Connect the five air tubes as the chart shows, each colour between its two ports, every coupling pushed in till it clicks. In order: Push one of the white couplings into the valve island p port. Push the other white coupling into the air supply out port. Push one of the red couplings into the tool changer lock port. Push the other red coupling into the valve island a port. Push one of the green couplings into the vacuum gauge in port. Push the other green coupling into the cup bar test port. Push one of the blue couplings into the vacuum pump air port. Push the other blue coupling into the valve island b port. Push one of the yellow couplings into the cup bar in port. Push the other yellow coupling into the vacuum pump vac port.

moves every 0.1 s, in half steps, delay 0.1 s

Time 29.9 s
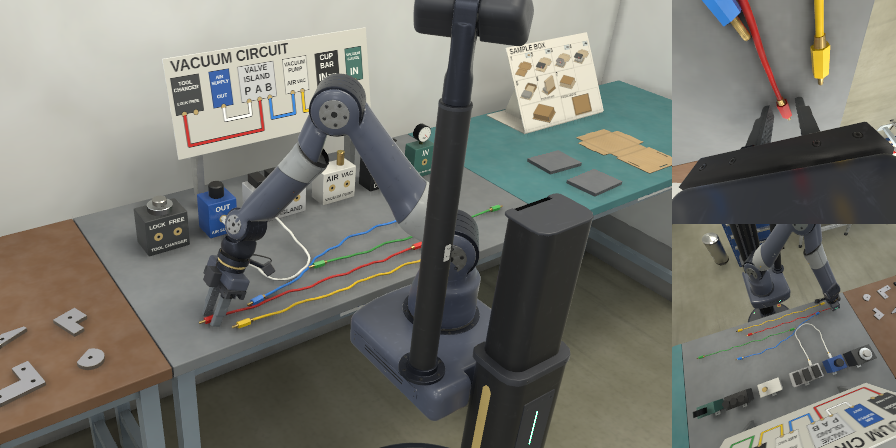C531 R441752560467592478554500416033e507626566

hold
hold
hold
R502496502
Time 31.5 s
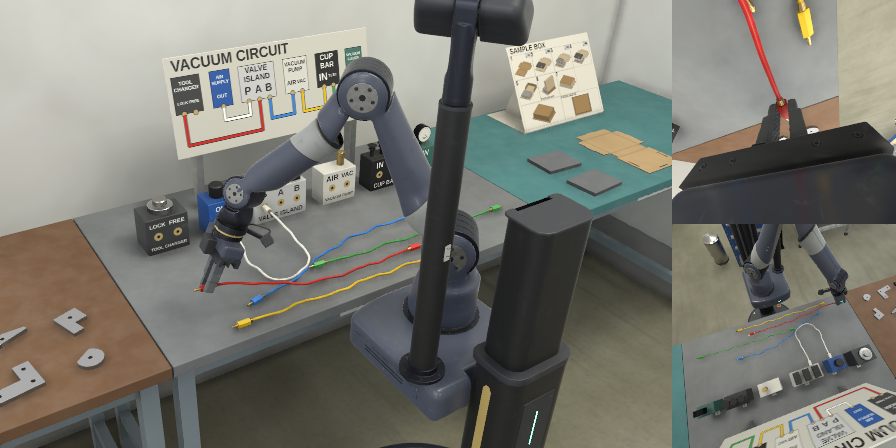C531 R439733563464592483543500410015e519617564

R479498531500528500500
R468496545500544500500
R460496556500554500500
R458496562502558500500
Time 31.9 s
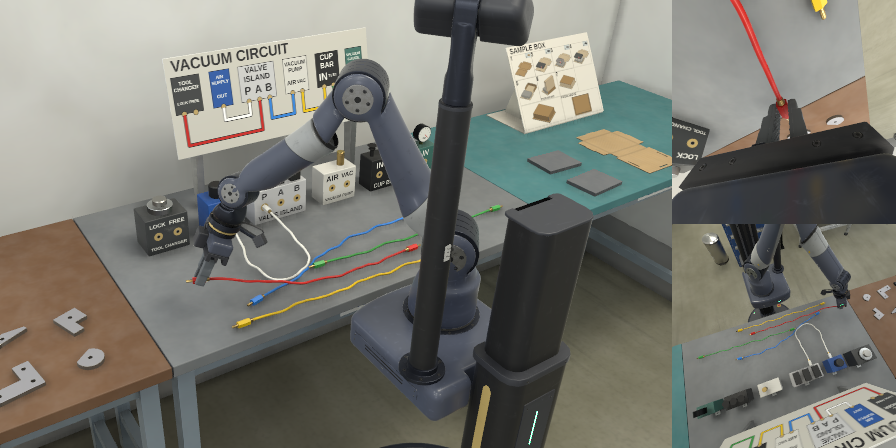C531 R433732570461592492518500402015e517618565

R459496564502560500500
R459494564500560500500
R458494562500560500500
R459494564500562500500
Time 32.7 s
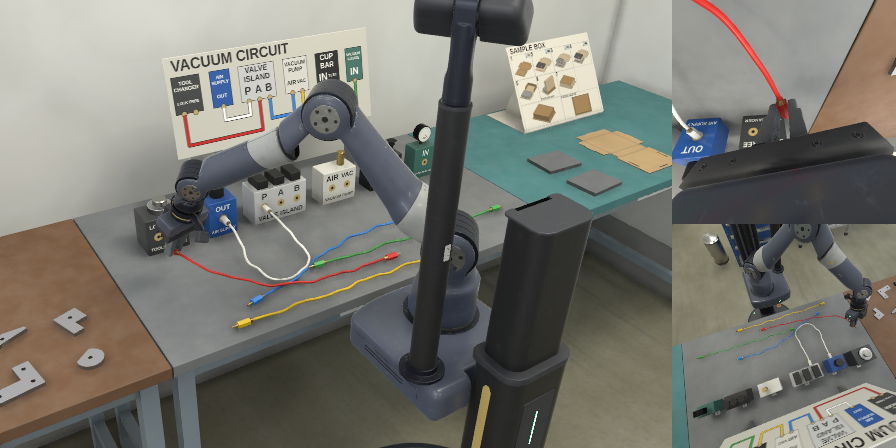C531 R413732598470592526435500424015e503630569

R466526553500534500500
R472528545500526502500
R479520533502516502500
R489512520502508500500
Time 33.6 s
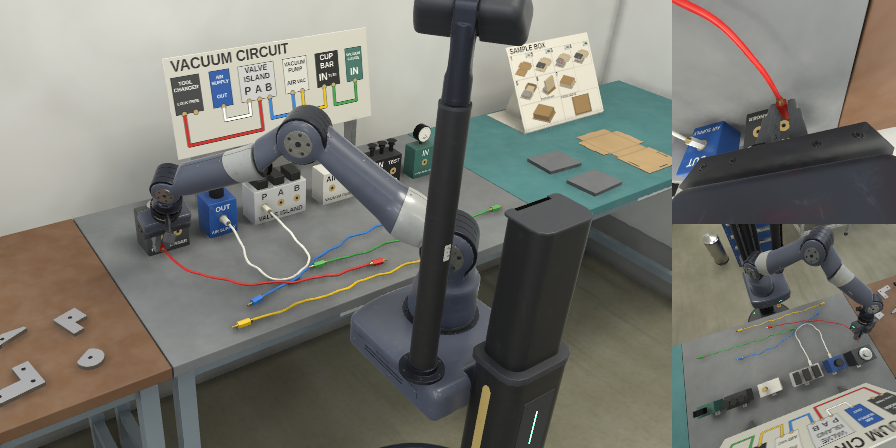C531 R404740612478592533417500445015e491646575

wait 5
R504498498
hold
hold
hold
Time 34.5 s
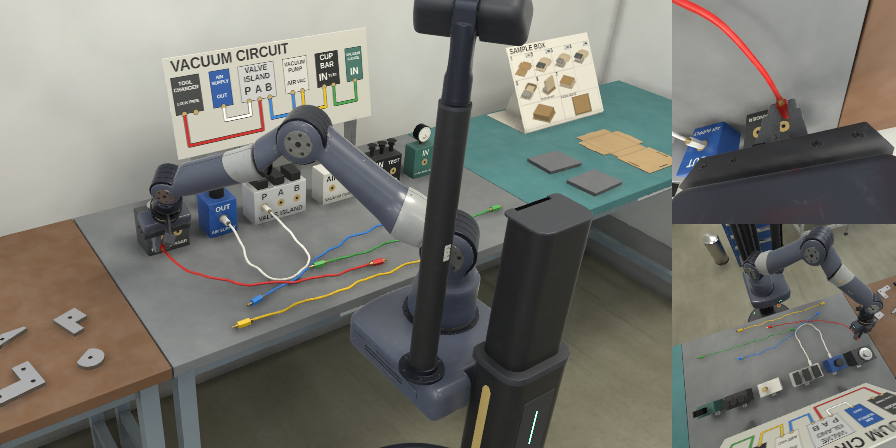C531 R405740611478592533417500444015e491646575

R504500508
R505502518
R505504526
R503506530
R499504528
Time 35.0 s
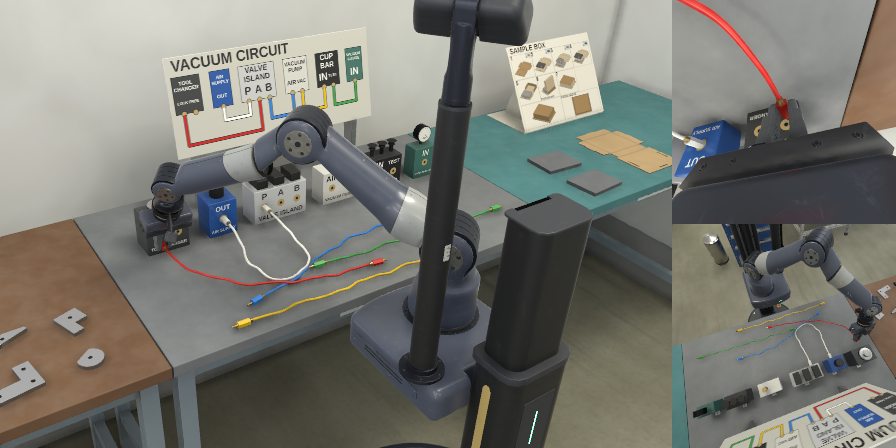C531 R405741615478592533417500444015e491646576

R493500522
R491498518
R491498516
R489496518
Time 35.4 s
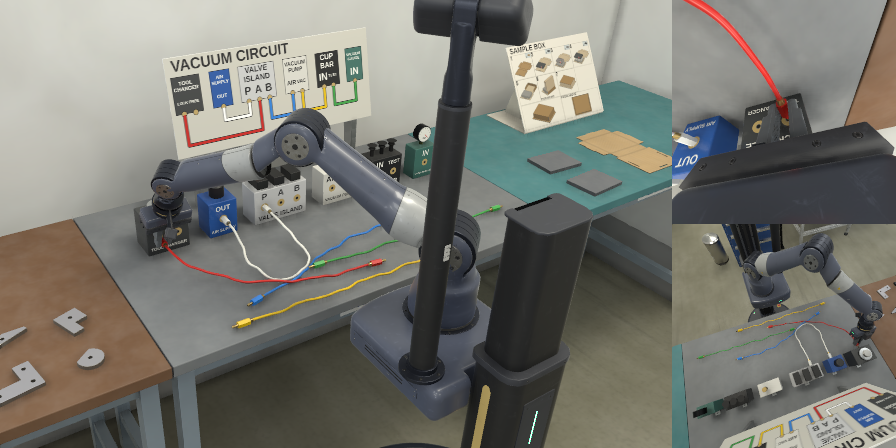C531 R404742620479592533417500445015e490649579

R489498518
R489498518
R489498518502500504500
hold
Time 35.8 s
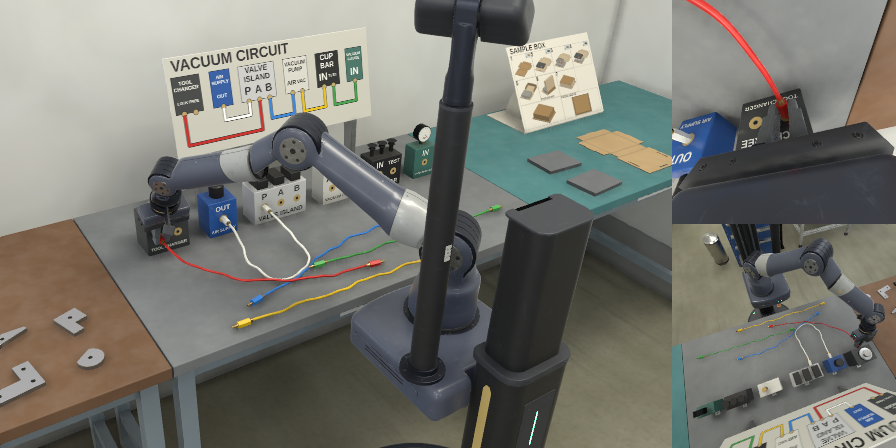C531 R402742622479592532417501445015e489652581

hold
R491498514
hold
R489498516
R489498518
R489498518502500504500
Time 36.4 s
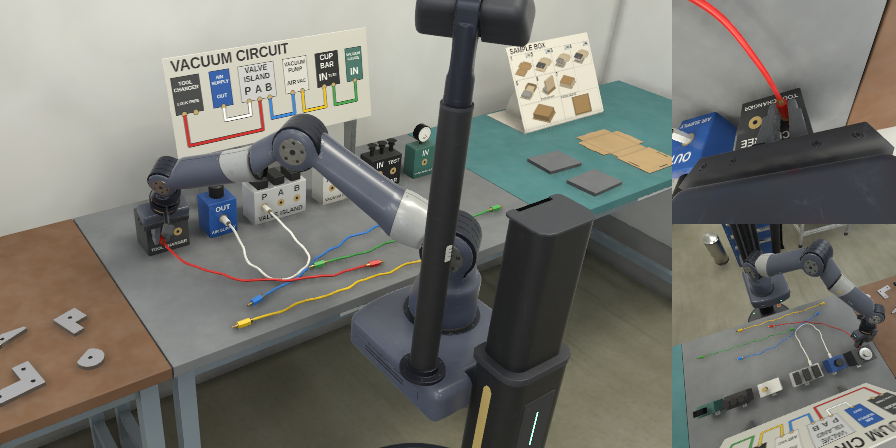C531 R402742622480592532417501445015e488653581

hold
hold
R494498508
R500498500504500504515
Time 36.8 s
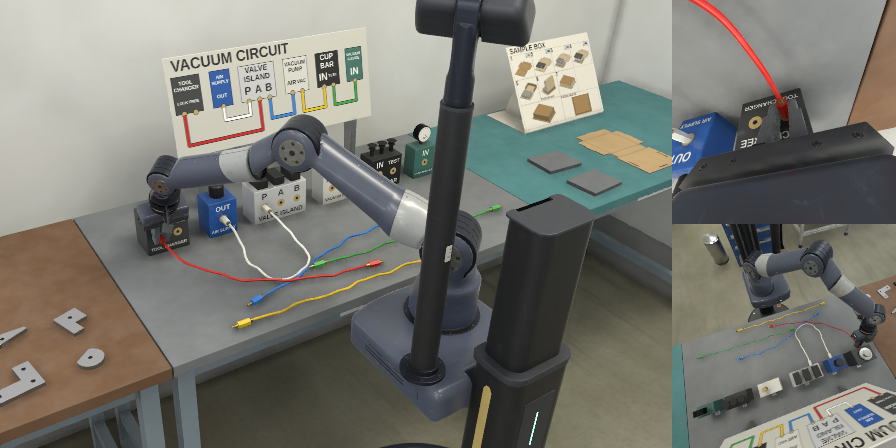C531 R402742622480593532416501445015e488653581

R502498500502500504512
hold
hold
R504494496
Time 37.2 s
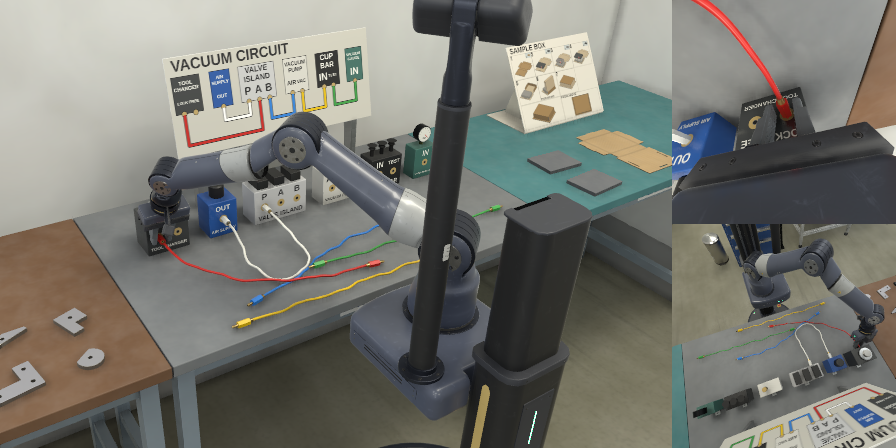C531 R402742623478592533416500445027e489652581

R506488494
R510476490
R523456479500502500500
R541440472500508500507
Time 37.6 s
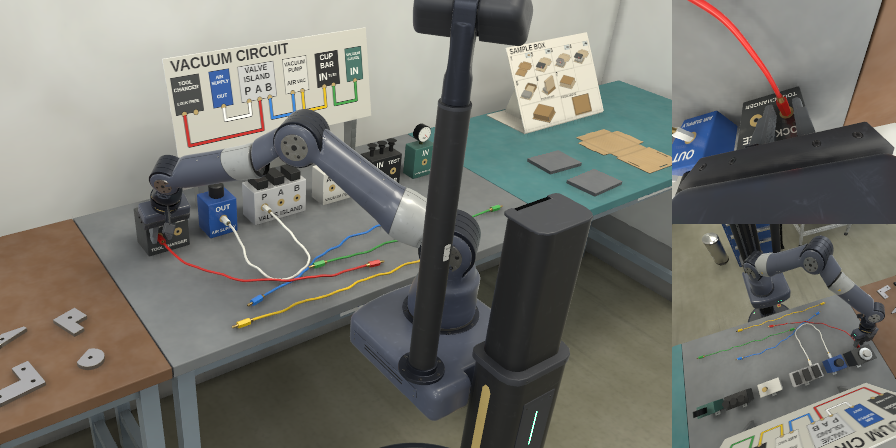C531 R403739621478592533416500445027e490649580

R573446479500522500500
R606464488500536498500
R626484497498546498500
R636496502498552498500
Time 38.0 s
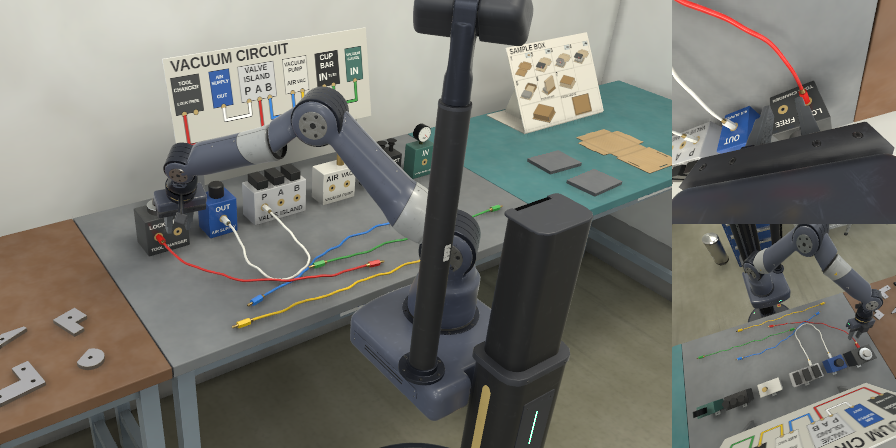C531 R417729617484592536409500459034e500634576

R642502506498556498500
R640504504498556498500
R640504502498556498500
R642502504498556498500
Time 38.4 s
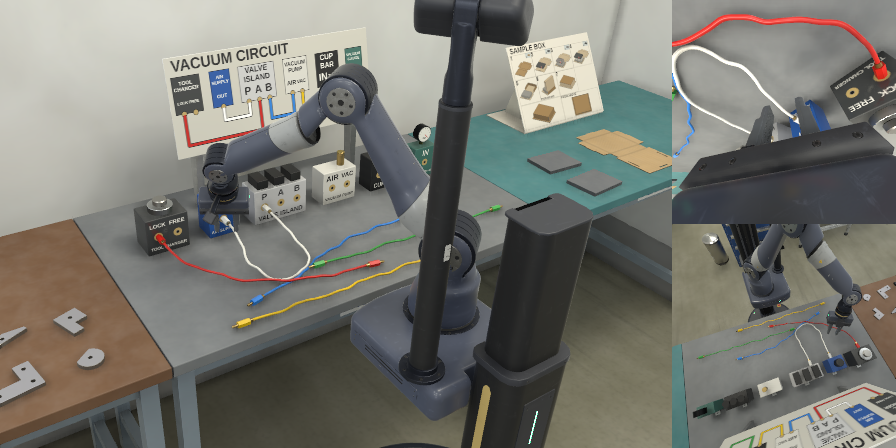C531 R447729618499593538400500498034e513623574

R640502502498556500500
R640504502498556500500
R640504502498556498500
R636504500498554498500
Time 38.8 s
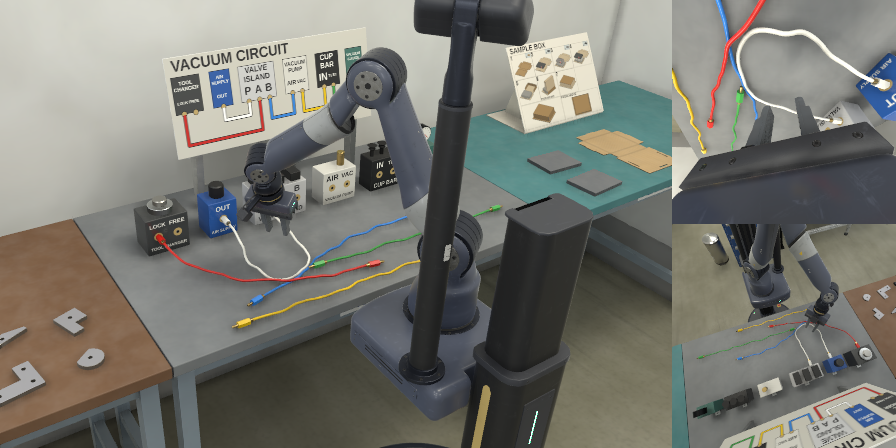C531 R478729618514593534408499539034e526615574

R636504500498554500500
R636506500498554500500
R630516499498552500500
R618524497500546500500
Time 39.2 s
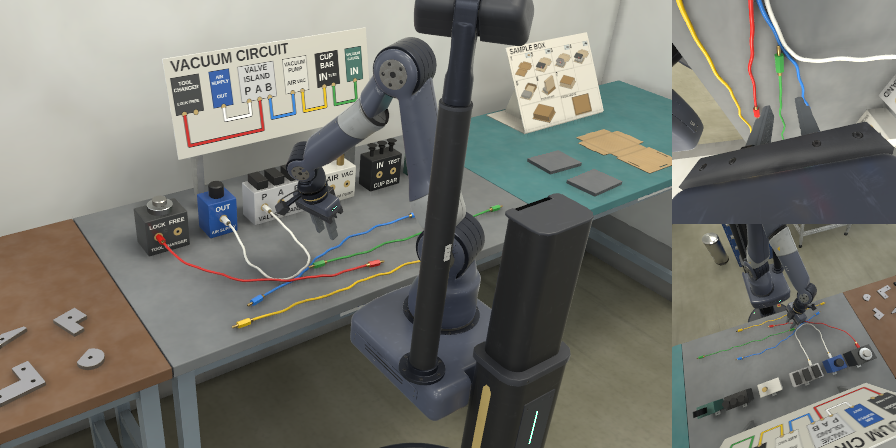C531 R507730618525594524431500572034e538610575

R600530498500536500500
R578532499500526500500
R550524498500518500500
R532518499500510498500
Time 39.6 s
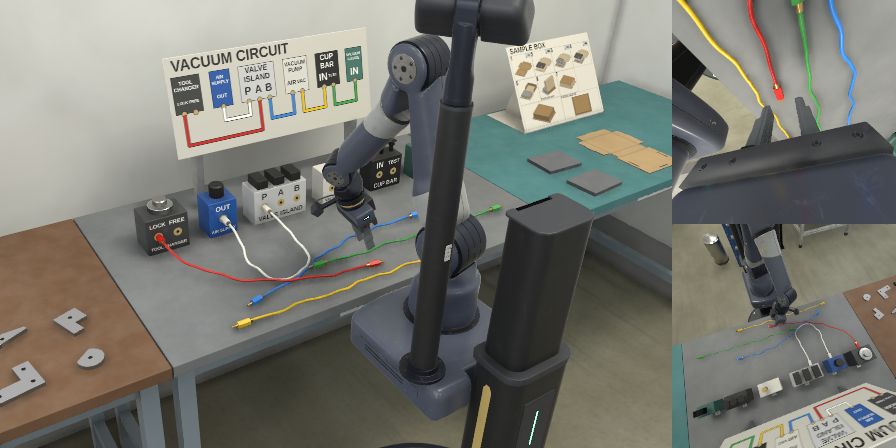C531 R529737618530594516453500589034e544609578

R514510499500504498500
R506504500
hold
hold
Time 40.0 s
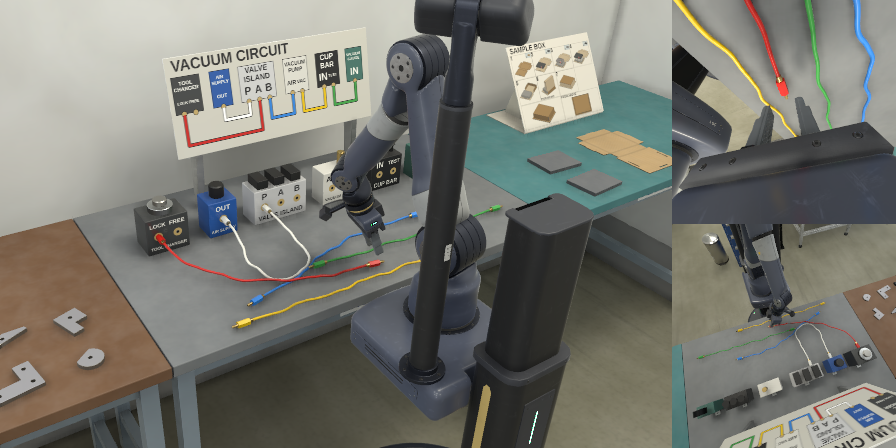C531 R533739618532594514458500591034e544609580

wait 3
R500500500
hold
hold
R502506500
R502514500
R500526502
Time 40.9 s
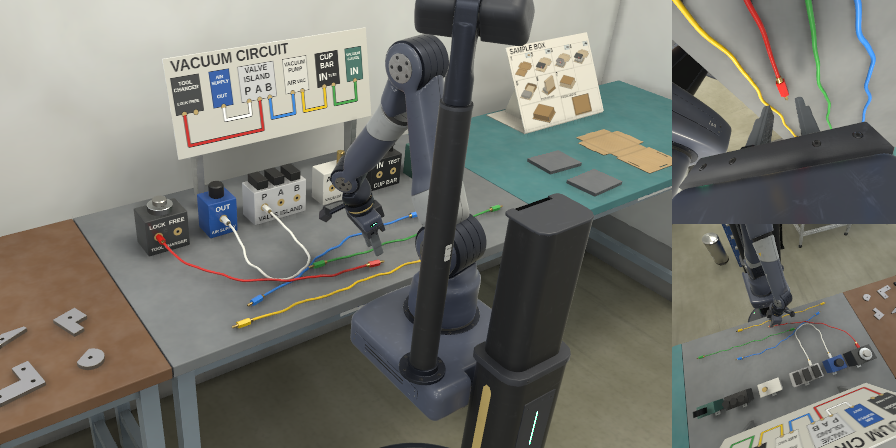C531 R533740618532594514458500591034e543610580

R500536502
R500540502
R500536500
R500528500500498502500
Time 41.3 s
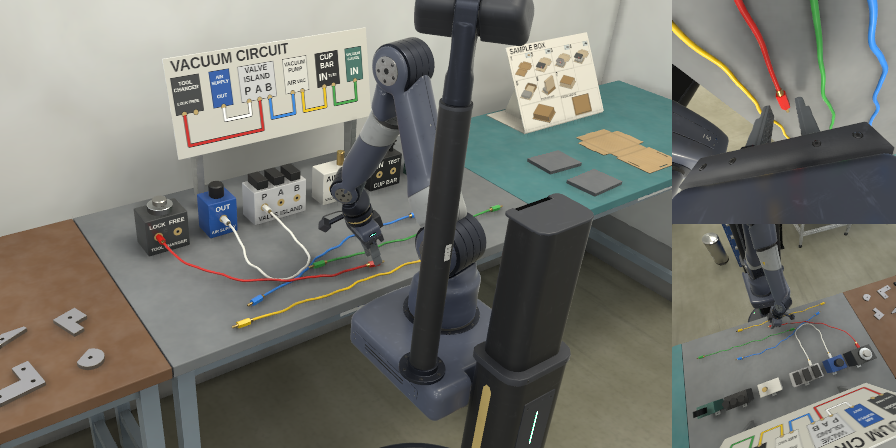C531 R533748618532594514458500591034e537613586

R500518500
hold
hold
hold
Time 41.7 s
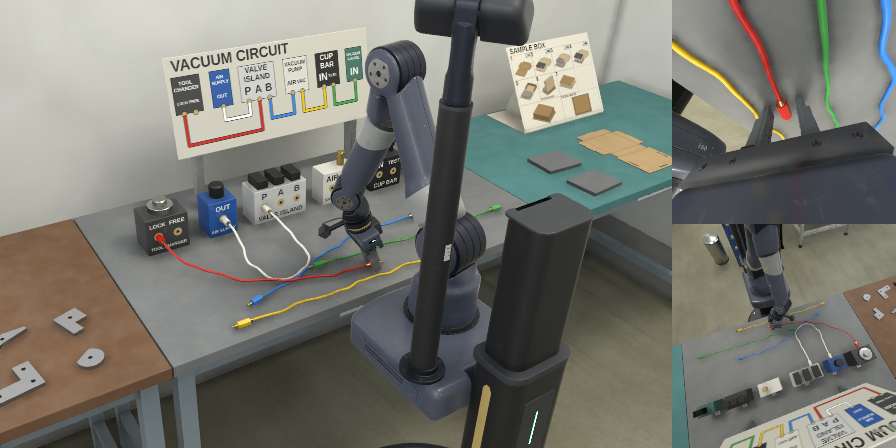C531 R533752618531594515457500590034e534616590

R502500500500500500466
hold
hold
hold
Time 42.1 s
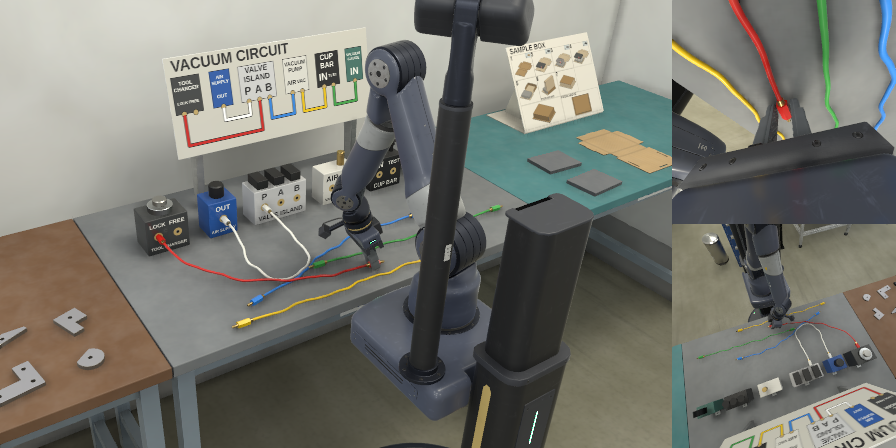C531 R533752618531594515457500590016e534616590

hold
hold
R500490500
R500476500
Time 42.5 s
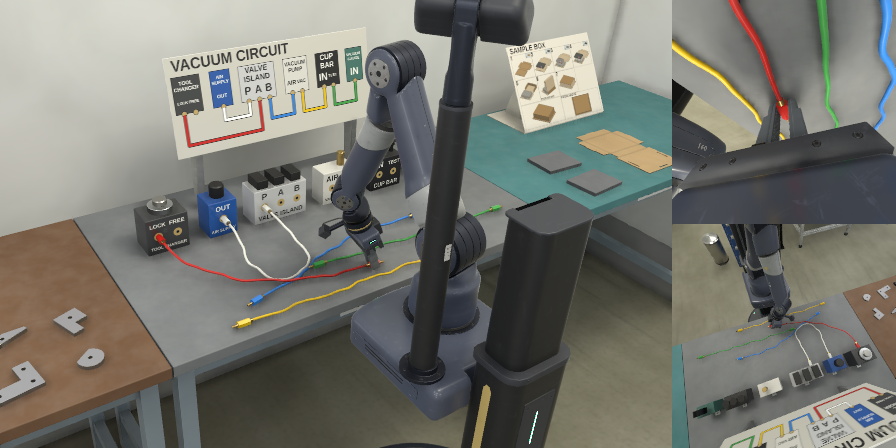C531 R533751618531594514457500590015e534616590

R498452504500494500500
R492426508500484500500
R490424508500482500500
R492444506500486500500
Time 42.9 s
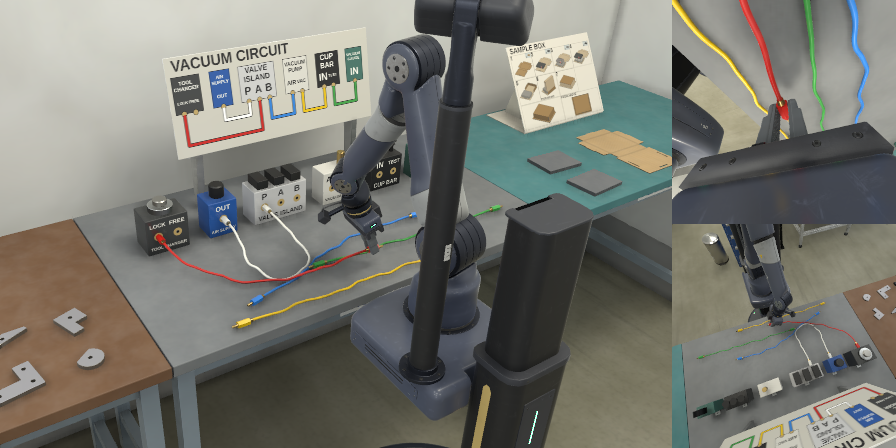C531 R531739619529594517450500587015e542610581

R494468506500490500500
hold
R500496500
hold
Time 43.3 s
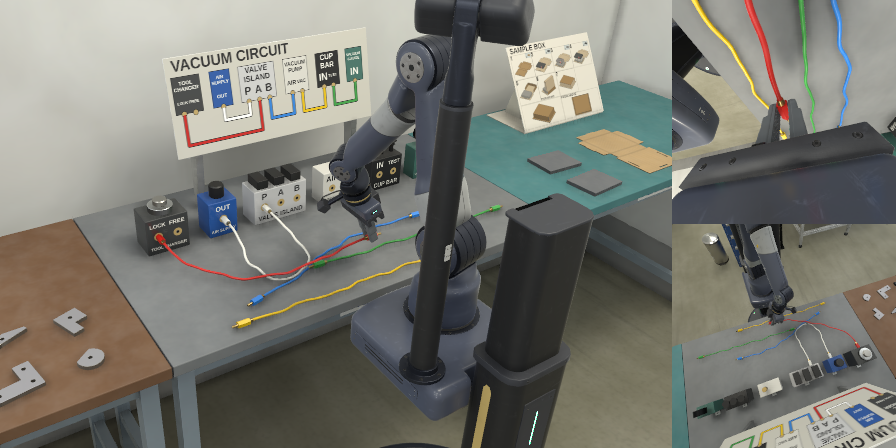C531 R530733620528594519445500584015e548607575

R502500500
hold
hold
R502500500
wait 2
R496500504500494500500
R486500511500486500500
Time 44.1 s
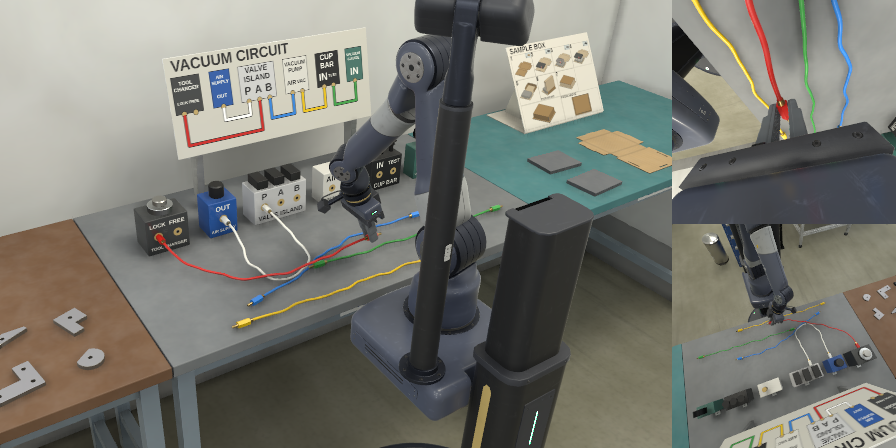C531 R530733620529594519445500584015e548607575

R473498521500474500500
R459496532500462500500
R448496540500450500500
R442498542500444500500
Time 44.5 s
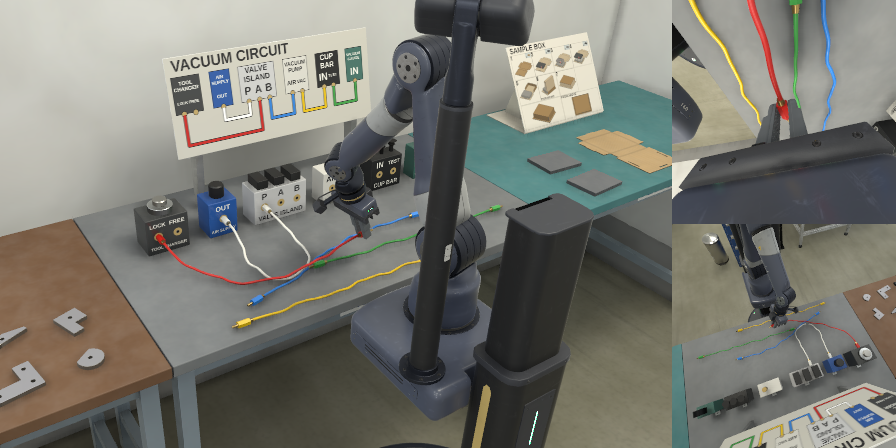C531 R524733625525594524431500572015e546608576

R442496542500444500500
R440496542500444502500
R440496542500442502500
R442496542500442500500
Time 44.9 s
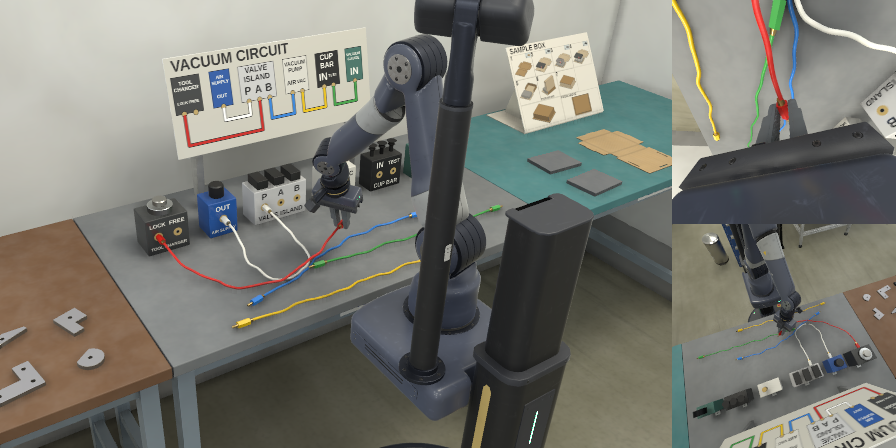C531 R511732634513594532407500536015e542610580

R440496542500442500500
R440496540500444502500
R438500543500444502500
R440506542500446502500
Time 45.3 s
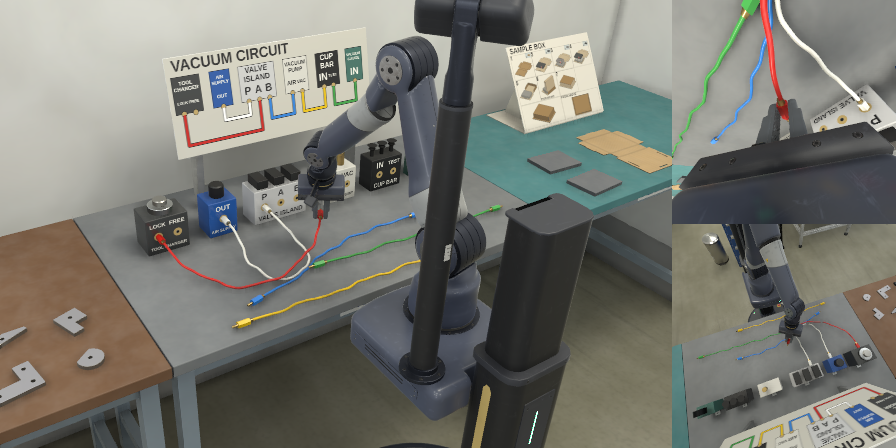C531 R497732643498594534400500493015e538612584

R440514542500450502500
R444520542502458500500
R453526538502468500500
R463526532500476502500
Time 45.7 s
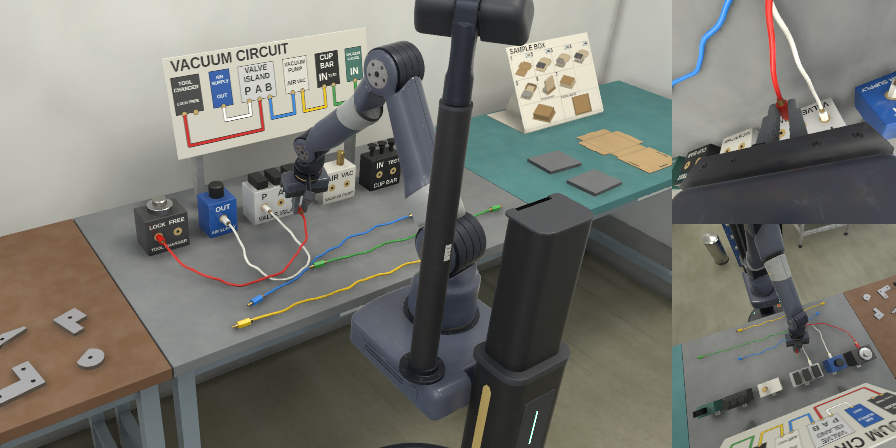C531 R484735653486594531410500457015e533618592

R475520525500484502500
R487512515500490500500
R494504506
R498500502
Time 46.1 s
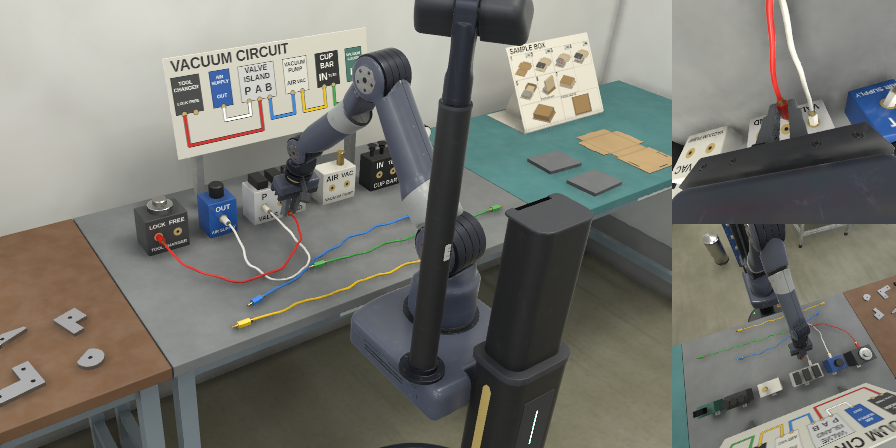C531 R478740659481594529416500446015e528623598

hold
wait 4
R502496498
hold
hold
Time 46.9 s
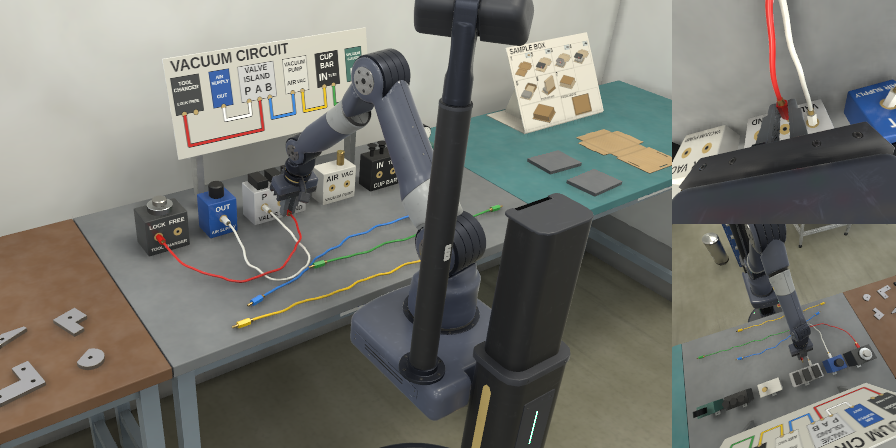C531 R477740659481594529416500445015e528623598

hold
R502502508
R505502516
R503504524
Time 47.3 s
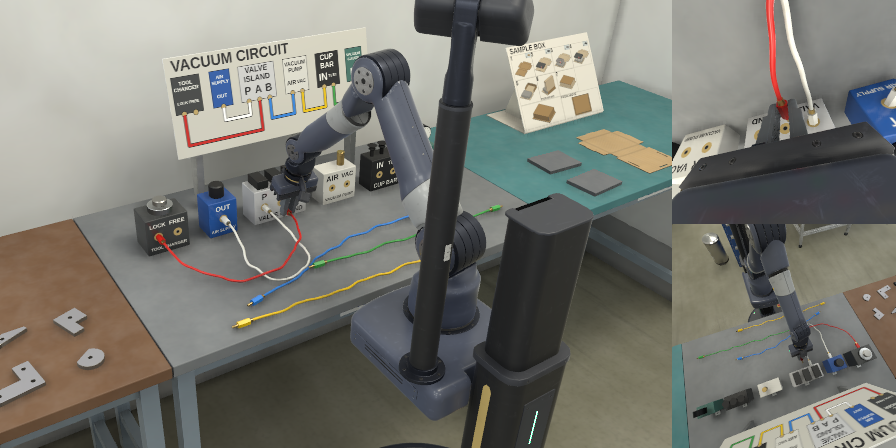C531 R477740660481594529416500445015e528623599

R501504530502498502500
R499504528
R493500522
R491498516
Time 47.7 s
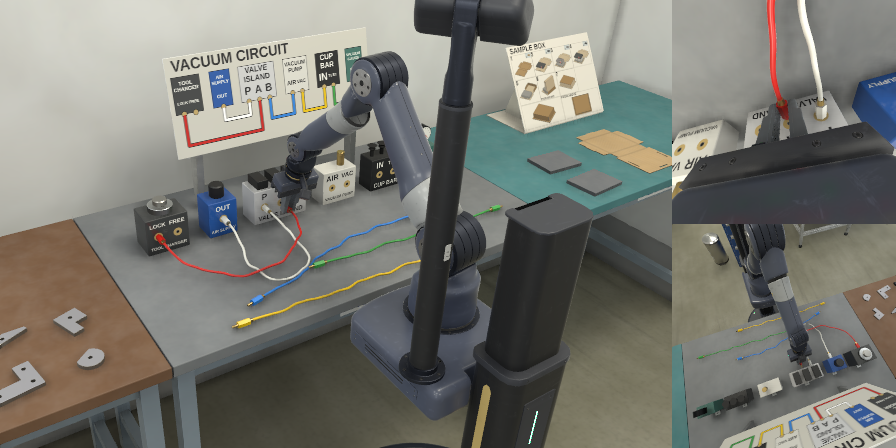C531 R477741666480594529417500445015e528626602

R491498516
R489496516500500500500
R487498519
R489498518
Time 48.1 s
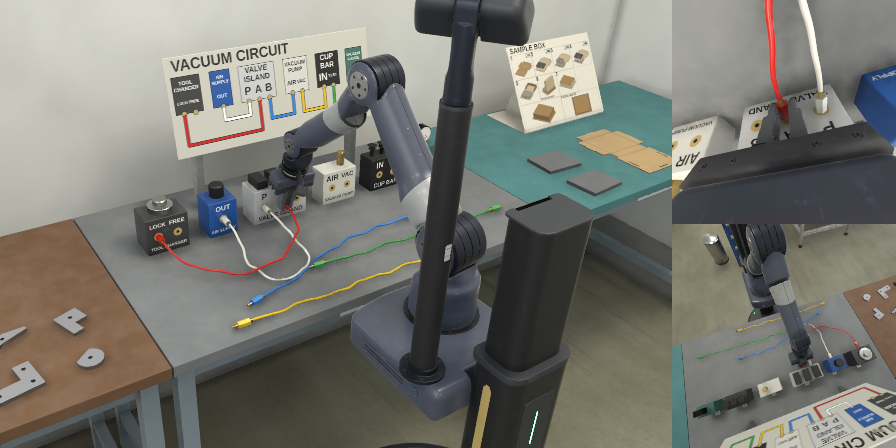C531 R475741669482594528417500445015e526628604

R489498518
hold
hold
R496498506
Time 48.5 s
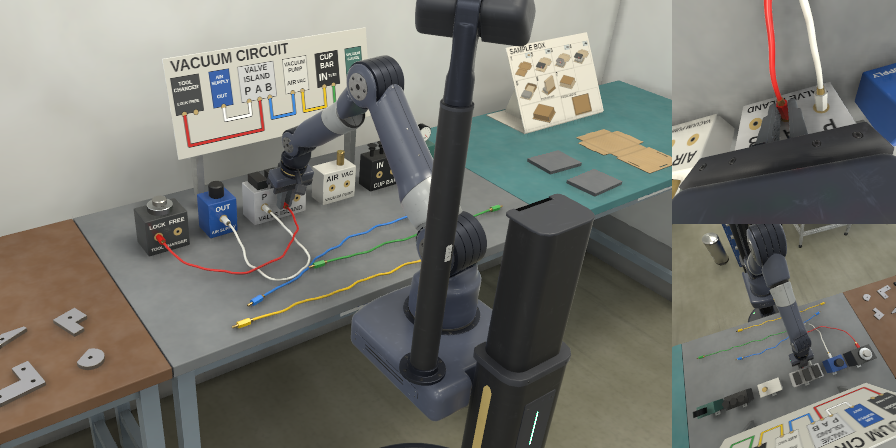C531 R474741670482594528417500445015e526629605

R500498500504500504515
R500498500502500502512
hold
R502498498
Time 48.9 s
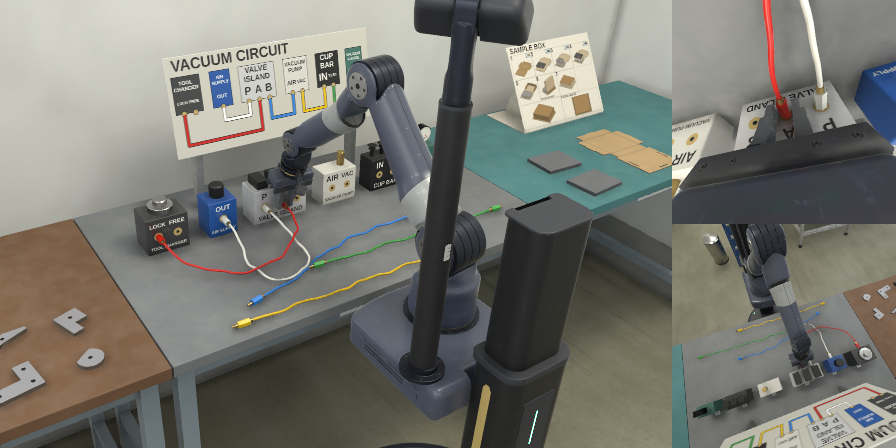C531 R474741670481594529417500445027e526628605

hold
R506490494
R510480490
R519460481500502500500
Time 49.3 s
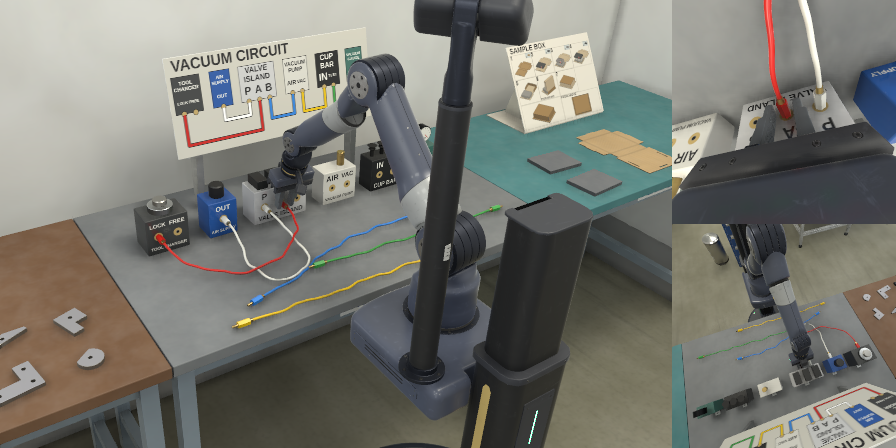C531 R475740669481594529417500445027e526628604

R535444477500506500507
R567448485500516502500
R598460498502526502500
R617480513502534500500
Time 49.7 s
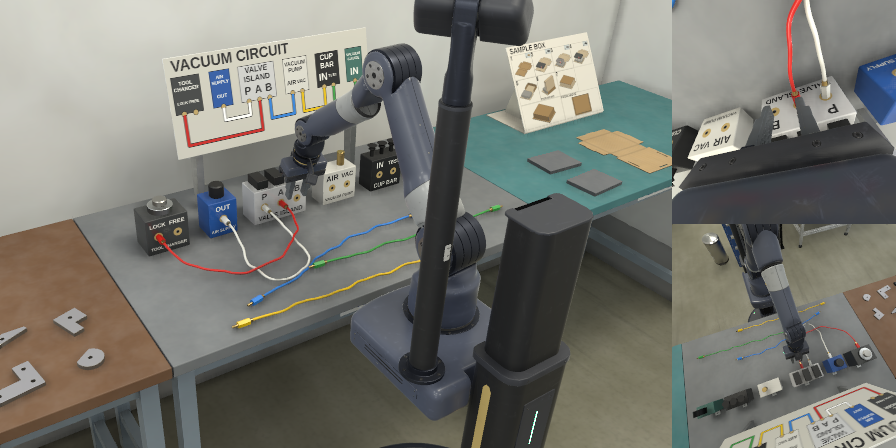C531 R486730666483594531412499452034e534620598

R621496523500540500500
R627502527500542500500
R629502527502542498500
R629502527502542498500
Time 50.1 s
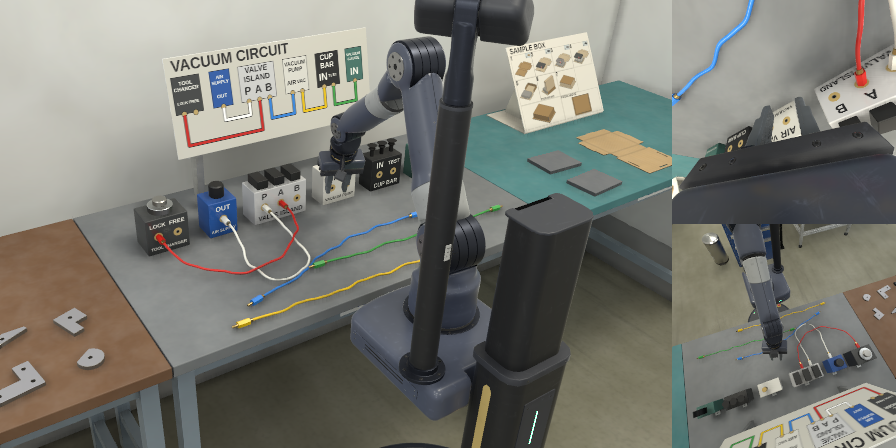C531 R512728671492593535402499480034e545615595

R627502527502540500500
R629502527502540500500
R631502527502542498500
R627502525502542498500
